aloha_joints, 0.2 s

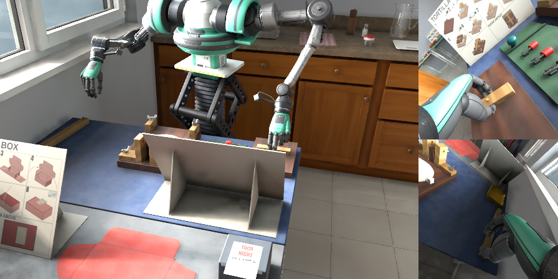R joints -18 49 18 128 50 -69 7, 399 -330 906, 0 0 -100, 98 20 0, 28, tips 15 25 125, 24 68 125, 6 68 125, -10 41 66, -21 39 60. L joints 43 108 -94 122 -3 -23 103, 282 471 800, -1 0 -100, -97 -25 0, 20, tips 15 -30 124, 24 -65 126, 6 -65 125, -10 -40 58, -21 -41 53. Torso joints 292. Base. Camera 1572 940 1542, -76 -45 -46, -51 86 0
[0.753, 1.894, -1.640, 2.136, -0.048, -0.400, 1.798, 0.21, 0.015, -0.030, 0.124, 0.024, -0.065, 0.126, 0.006, -0.065, 0.125, -0.010, -0.040, 0.058, -0.021, -0.041, 0.053, -0.315, 0.859, 0.317, 2.242, 0.872, -1.197, 0.130, 0.29, 0.015, 0.025, 0.125, 0.024, 0.068, 0.125, 0.006, 0.068, 0.125, -0.010, 0.041, 0.066, -0.021, 0.039, 0.060, 0.292, 0.000, 0.000, 0.000]

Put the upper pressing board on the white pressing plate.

[0.657, 1.954, -1.451, 2.219, 0.170, -0.429, 1.651, 0.06, 0.019, -0.065, 0.108, 0.021, -0.045, 0.119, 0.005, -0.049, 0.118, -0.010, -0.041, 0.057, -0.021, -0.042, 0.051, -0.317, 0.858, 0.319, 2.239, 0.874, -1.194, 0.126, 0.29, 0.015, 0.025, 0.125, 0.023, 0.068, 0.125, 0.006, 0.068, 0.125, -0.010, 0.041, 0.066, -0.021, 0.039, 0.060, 0.292, 0.000, 0.000, 0.000]
